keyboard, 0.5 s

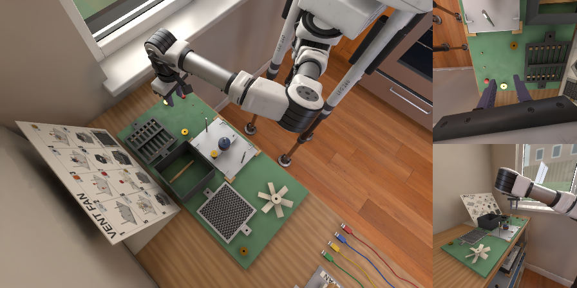R -127 664 451, 0 100 0, -56 0 -83, 36. Base. Camera 1625, 2 92 40, 100 -2 0

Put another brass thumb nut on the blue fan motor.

> a44 f55 w55 q35
